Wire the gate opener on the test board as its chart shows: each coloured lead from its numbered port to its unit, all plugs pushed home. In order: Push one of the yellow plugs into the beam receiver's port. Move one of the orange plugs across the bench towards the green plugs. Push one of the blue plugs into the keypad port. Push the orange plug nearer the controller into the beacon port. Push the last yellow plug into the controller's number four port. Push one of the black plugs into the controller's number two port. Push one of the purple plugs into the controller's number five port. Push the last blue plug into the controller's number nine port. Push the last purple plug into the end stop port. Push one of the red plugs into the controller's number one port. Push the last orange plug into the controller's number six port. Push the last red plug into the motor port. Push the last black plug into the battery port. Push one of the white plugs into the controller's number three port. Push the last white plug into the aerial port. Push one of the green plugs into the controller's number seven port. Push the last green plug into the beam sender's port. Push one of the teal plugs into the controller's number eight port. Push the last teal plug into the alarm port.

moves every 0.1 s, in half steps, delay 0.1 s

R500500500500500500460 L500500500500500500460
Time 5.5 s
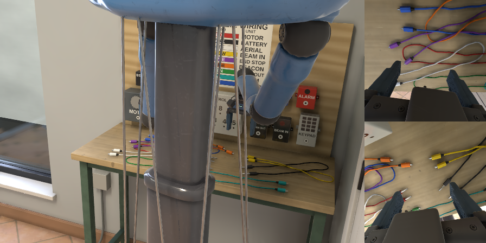C520 R565644620500600500585500448094e569594540 L471644644500600500585500448094e478611569

R505498498503492499460 L506496492504500500460
R515498496504480497460 L515492483512500499460
R524498496506470496500 L528488465516500494500
R529500496511460496460 L542482449515500492460
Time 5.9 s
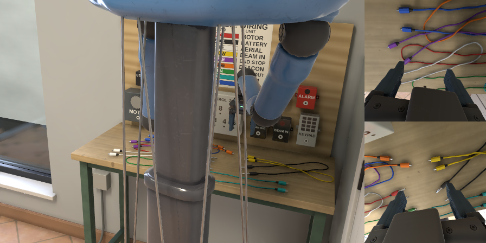C520 R568644620501600503592500460067e570596538 L474643640502600508585502448067e479614561

R529504496512450497460 L552478438514500489460
R528508498514444498473 L561476429516500485473
R527512500514440498500 L561476427517500484500
R522516500515438501500 L557478432519500484500
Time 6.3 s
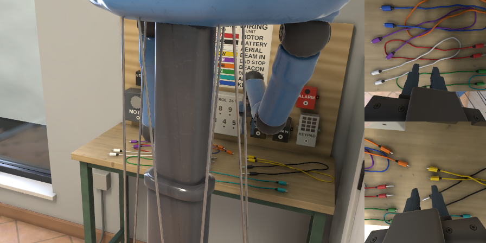C520 R574646619500599514600500501026e573601532 L486638625511597520585501448026e481617543

R519520502516440503500 L549480439518500486500
R516524503516440503500 L543482447516500490500
R513526504513440504500 L536486457512500493500
R511526505513440506500 L529490467507502495500
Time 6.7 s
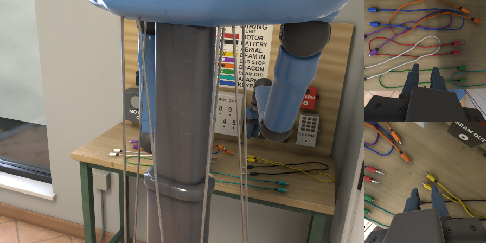C520 R578651619488597522589500545026e577604528 L496634614518593532586501448026e480616524

R508528506512440508500 L518494480504502497500
R508530506511444510500 L506498492501500498500
R507530508509450509500
R505528507507456508500 L500500500
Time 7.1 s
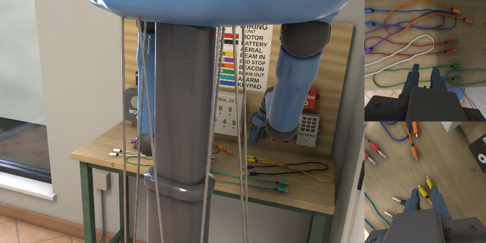C520 R579657621472594521562500578026e582602530 L498633611520592533585500448026e479616521

R504528506505470507500
R505532507503484504500
R505526507
hold
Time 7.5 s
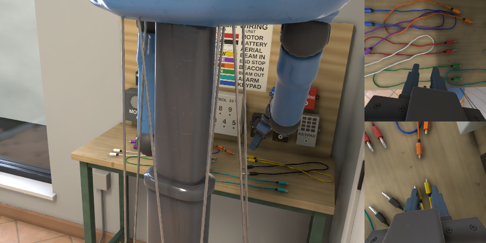C520 R581664623466592519550500587026e584599534 L498633611520592533585500448026e479616521

hold
hold
R498500499500500500493
R500504500
R500510500500498500500
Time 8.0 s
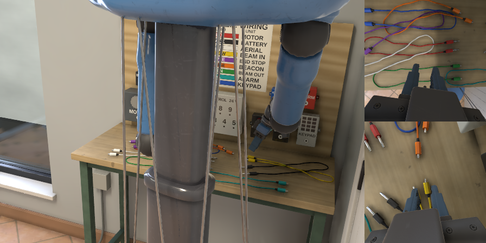C520 R580664623466592519550500587026e584598534 L498633611520592533585500448026e479616521

R501512503
R501512503502498501500
R500520500
R500530500
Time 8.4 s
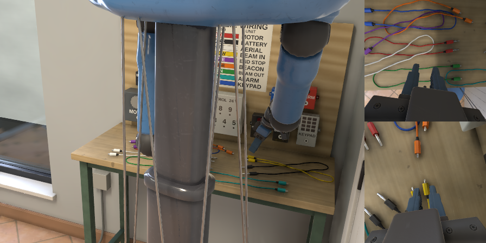C520 R581667623466592519548500588019e585598535 L498633611520592533585500448026e479616521

R500528500
R500522500
R500514500
R500508500
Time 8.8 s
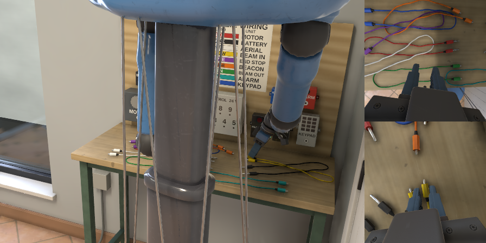C520 R581673623466592519548500588019e585596537 L498633611520592533585500448026e479616521

R500504500
hold
hold
R501500498500498500481
hold
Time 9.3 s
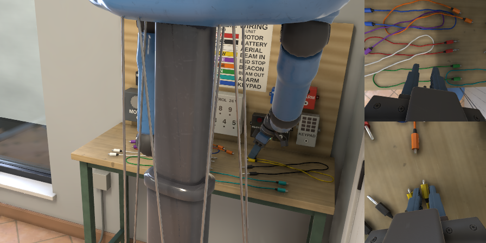C520 R581674623466592519548500588019e585596537 L498633611520592533585500448026e479616521

hold
hold
hold
hold
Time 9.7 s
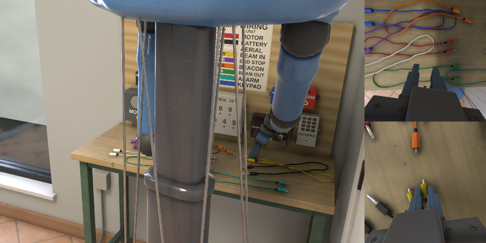C520 R581674623465592519548500588012e585596537 L498633611520592533585500448026e479616521

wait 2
R498478495500502500500
R496456489500508500500
R498442486500524500500
R503434484500542500500
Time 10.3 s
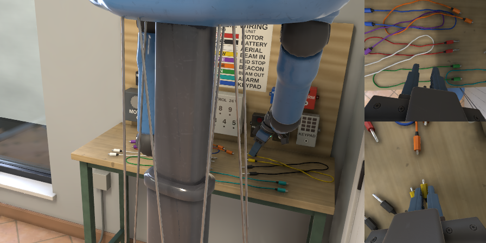C520 R580668622467592521552500585012e583601531 L498633611520592533585500448026e479616521

R508432484499554502500
R514434485499560502500
R523440489499564502500
R533446491500564500500
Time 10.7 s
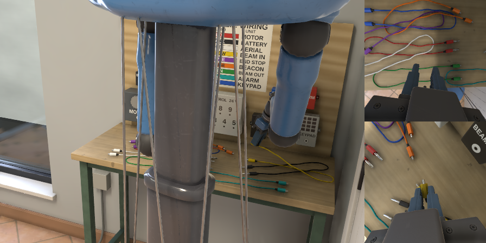C520 R583653618477592533582500557012e581607520 L498633611520592533585500448026e479616521

R545454495500564500500
R554462499500564500500
R562480505500564500500
R566496514500562500500
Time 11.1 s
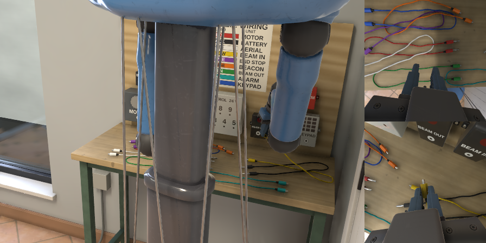C520 R593644617495592539599500511013e581608518 L498633611520592533585500448026e479616521

R566514525500560500500
R557530534500554500500
R543540540501538498500
R530540543501520498500
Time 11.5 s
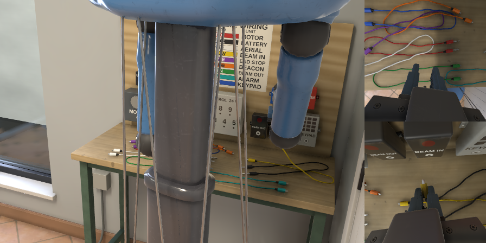C520 R607648623511592538595501469013e583605525 L498633611520592533585500448026e479616521

R519536538
R513526528
R506514514
hold
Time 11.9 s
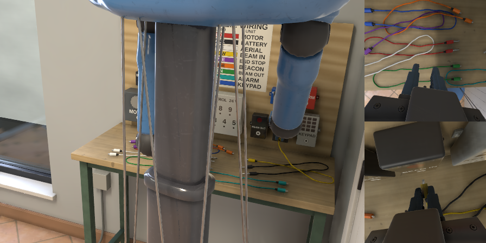C520 R611655631514592537593500464013e585600531 L498633611520592533585500448026e479616521

hold
hold
R499500506500502500500
R498502513503502499500
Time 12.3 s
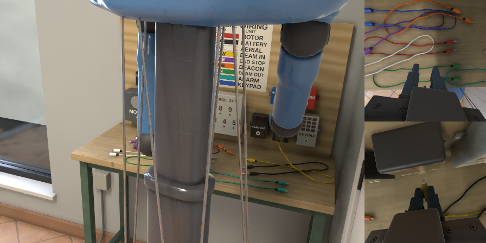C520 R611656631514592537593500464013e585600532 L498633611520592533585500448026e479616521

R500502513
R504500511
R504498511
R504498511
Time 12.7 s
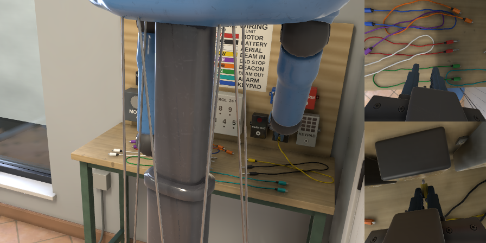C520 R611656634515591538593500463013e585599534 L498633611520592533585500448026e479616521

R503498512
R504498515
R505498518
R507498519
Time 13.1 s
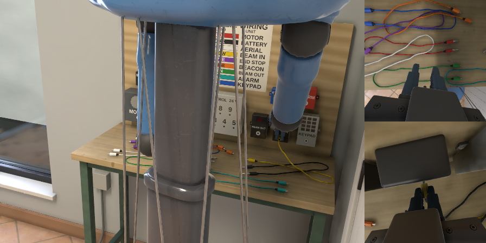C520 R612656635515592537593500463012e586597536 L498633610520592533585500448026e479616521

R508498521
R508498524
hold
hold
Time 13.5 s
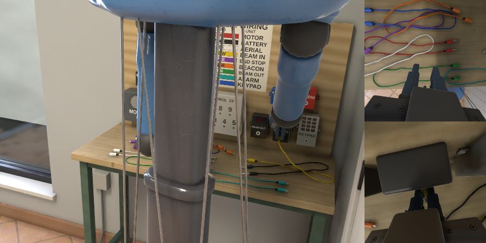C520 R612656636514592536593500463012e586595538 L498633610520592533585500448026e479616521

R502500510
R500500504
R498500499
R497500496
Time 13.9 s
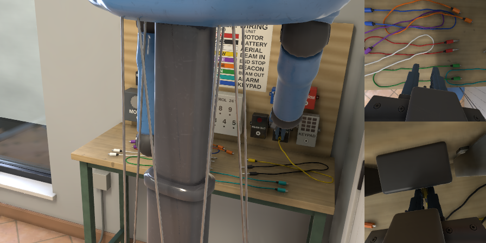C520 R612656636515592537593500463012e586597536 L498633611520592533585500448026e479616521

hold
hold
R497500501
R498500504500500500511
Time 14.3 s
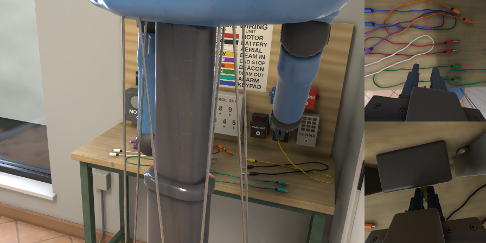C520 R612656636515591538593500463012e586597536 L498633611520592533585500448026e479616521

hold
hold
hold
hold
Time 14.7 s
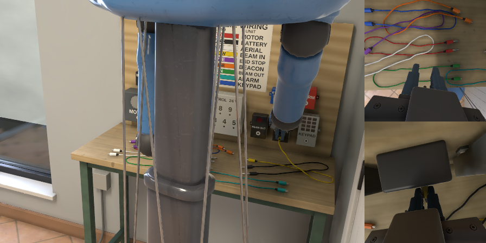C520 R612656636515591538593500463021e585597536 L498633611520592533585500448026e479616521

R500498500
R500496496 L504500500500502500500
R496484480 L524504505500510500500
R494472462 L545508513500520500500
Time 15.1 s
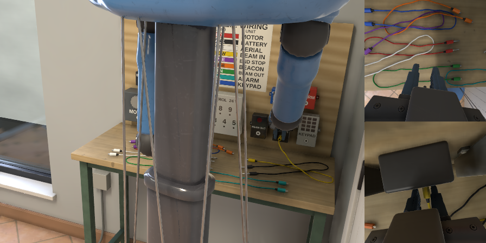C520 R612655636515591538593500463023e585598534 L499633611521592533584500447026e479616522

R494466439500500500503 L568512519500534500500
R496464425 L584518523500548500500
R499466409497504501500 L593522527501558498500
R502468399497506501500 L595526528501564498500
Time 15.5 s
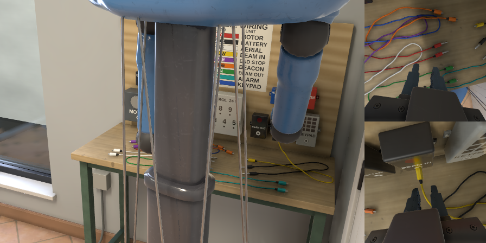C520 R611647622515591539593500463026e583607520 L515637616529592525565500424026e480617533

R505472393497506501500 L593528527500566500500
R507476393497506501500 L591530528500568500500
R508478391498506499500 L585534530501568498500
R508480391498508499500 L582540533501566498500
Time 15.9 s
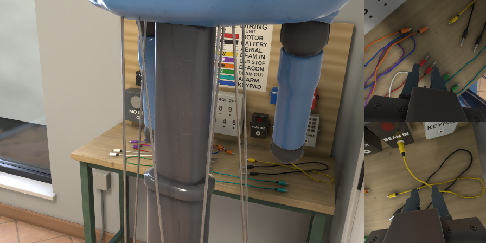C520 R612641598516591537591500459026e580614502 L536644622537592508520500402026e486616550

R509482389497508501500 L578548535501564498500
R509484389497508501500 L570552538500560500500
R509486389497508501500 L553554537500550500500
R509486389499508502500 L540552532501538498500
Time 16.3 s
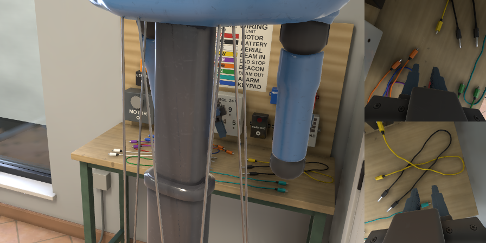C520 R613637574518592535589500454026e574617484 L552655630537592490474500404026e496611567

R509486393500506500500 L525546527501522498500
R509488398498506499500 L514536522501510498500
R507490410498506499500 L505520513
R507492426498504499500 L500506504502500501500
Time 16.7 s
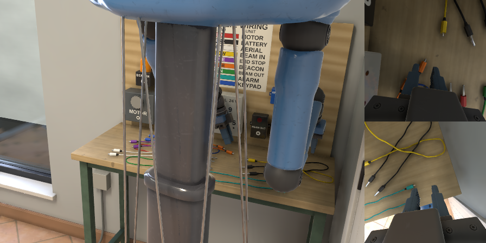C520 R615634552519592535586501450026e566616469 L557664635536592484459500409026e500607574

R506494441497504501500
R505496453
R503498475
R502500492
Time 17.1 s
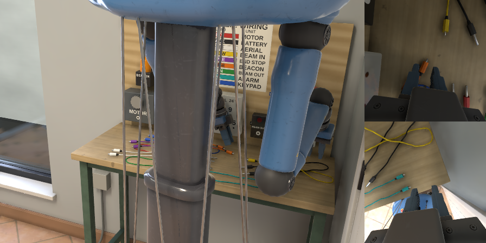C520 R616633540520592533585501448026e560615464 L557664635535592484459500409026e500607573

hold
hold
L499510502
L500522504500498500500
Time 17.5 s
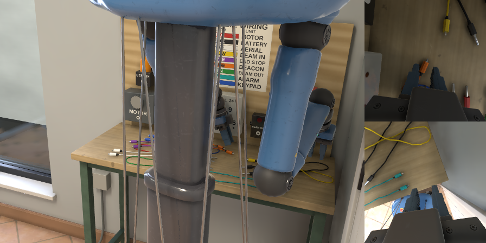C520 R616633539520592533585500448026e560615464 L557665635535592484459500409026e500607573

L500530504500496500500
L499532502
L499530502
L500524500
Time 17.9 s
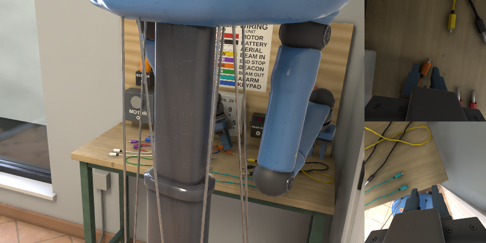C520 R616633539520592533585500448026e560615464 L557672636536592485461500408026e500606575

L500516500
L500508500
L500504500
hold
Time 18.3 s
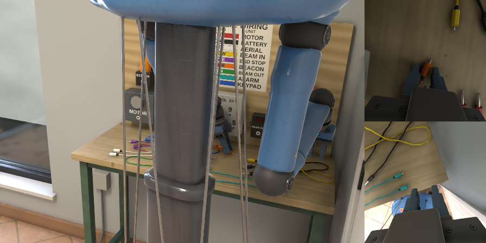C520 R616633539520592533585500448026e560615464 L557675636536592485461500408026e500606575

hold
L500498500500500500474
hold
hold
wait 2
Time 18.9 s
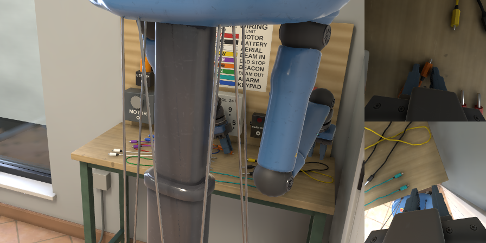C520 R616633539520592533585500448026e560615464 L557675636536592485461500408013e500606575

hold
hold
hold
L494484488
L488466474500502500500
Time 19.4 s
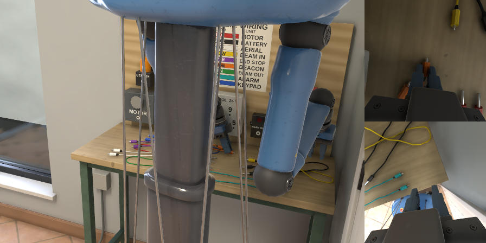C520 R617633540520592533585500448026e560615464 L557673635536592485461500408013e500607574

L479454457500512500500
L467450444499524502500
L455450432501534503500
L445452425501540503500
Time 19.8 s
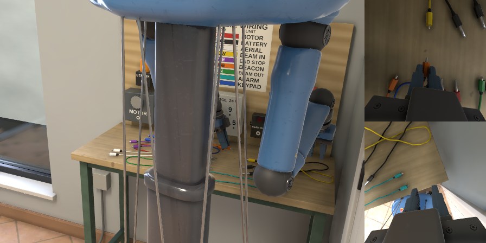C520 R616633539520592533585500448026e560615464 L550663624532593481447501415013e495612564

L436462421501546503500
L429470422504550502500
L425478426513546500500
L421488429522544495500
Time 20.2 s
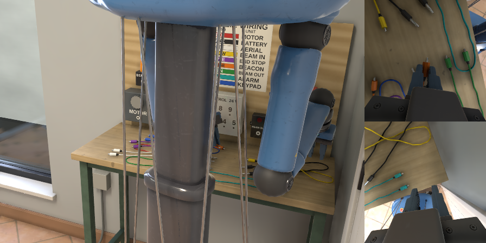C520 R617633540520592533585500448026e560615464 L535656607524594477421505438013e487616550

L414496434524544496500
L409502445521546501500
L405512463516548508500
L405526485512546512500
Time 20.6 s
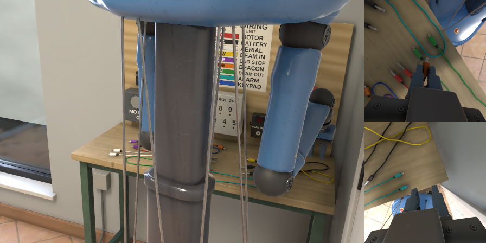C520 R616633539520592533585501448026e560615464 L515656595517597485405512470013e479617531

L422544505502542514500
L445558518491536514500
L468558520486528511500
L485550513484520510500
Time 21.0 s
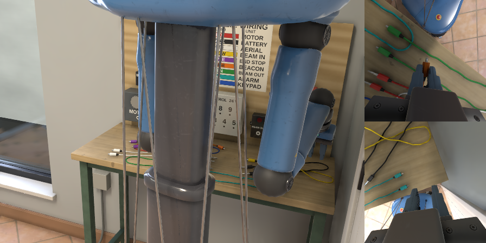C520 R616633539520592533585500448026e560615464 L502667598504597478400503496013e480617534

L493538505486512506500
L497528501490504502500
L498514499
L500504500499500502500
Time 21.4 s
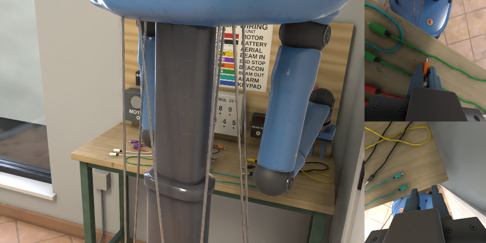C520 R616633540520592533585500448026e560615464 L501674598500596470400500501013e481617538

hold
L500500500500500500500
L500500500500500500513
hold
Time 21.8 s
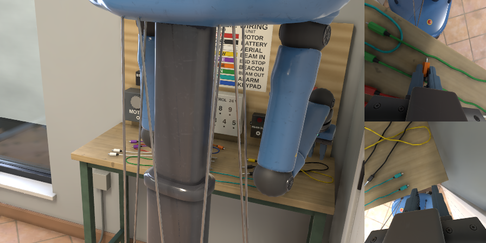C520 R616633539520592533585500448026e560615464 L501674598499595470400500502013e481617539

hold
hold
hold
hold
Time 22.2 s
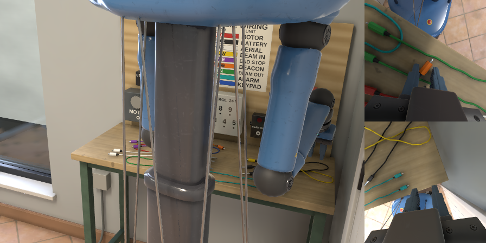C520 R616633539520592533585500448026e560615464 L501674598499595470400500502026e481617539

L500498500
L500484500505494498500
L502468501511488496500
L502464501512472494500
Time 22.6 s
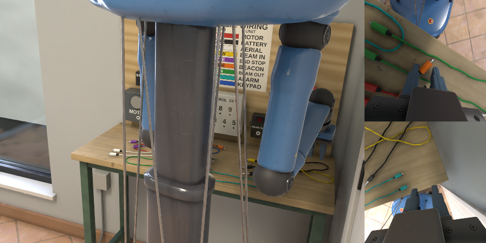C520 R616633540520592533585500448026e560615464 L502670599502597474400501497026e481617536

L504466502507454495500
L505466503503442493500
L505466504502436492500
L504466506497434492500
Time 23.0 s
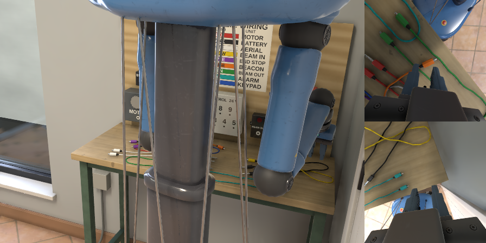C520 R616633539520592533585500448026e560615464 L503662599516597482410507457026e480617532

L505468507495432493500
L504468506492432494500
L503468508492434494500
L502470510489434495500
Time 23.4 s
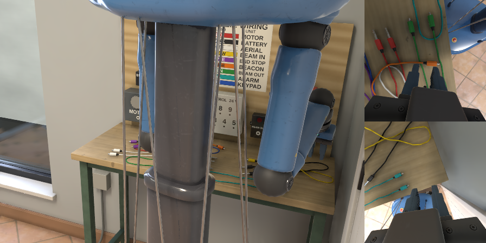C520 R616633539520592533585500448026e560615464 L503655601529595489444507418026e480617530

L499470511487434496500
L498470513488432497500
L498470513492432498500
L497470512495432497500
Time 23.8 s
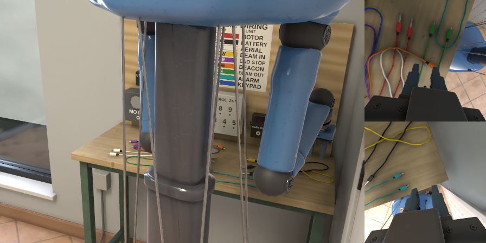C520 R616633540520592533585500448026e560615464 L503649604535594498492501400026e480617528

L495470511499432497500
L494470513501432498500
L493470514501434498500
L490470515502434496500
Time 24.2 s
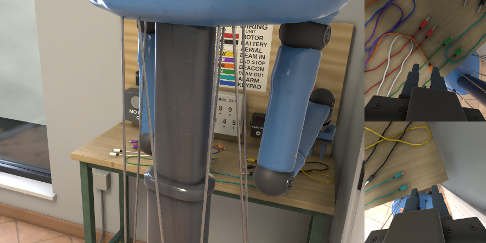C520 R616633539520592533585500448026e560615464 L502642607533593516542500409026e480616523

L489470515502436496500
L489472515501444498500
L489474513501452498500
L490478511501460498500
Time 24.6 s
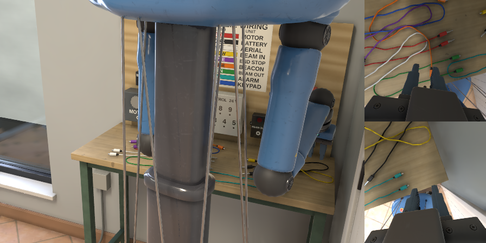C520 R616633539520592533585500448026e560615464 L499636610525592529577500436026e480616520

L491482509500470500500
L495488506500482500500
hold
hold
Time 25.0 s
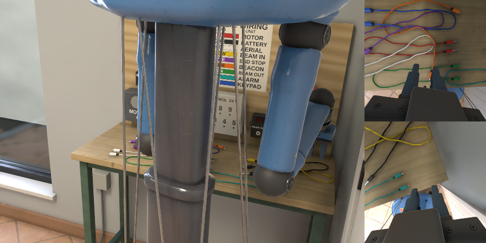C520 R616633539520592533585500448026e560615464 L498633611520592533586500448026e479616521

hold
B500503501
B501510503
B502519506
L494502504 B502528509
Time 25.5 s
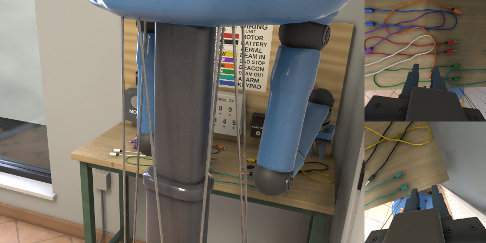C520 R615633541519592534586501448026e557615467 L496633612520592533586500449026e475616523

B502535511
B503542513
B503547515
B503551517
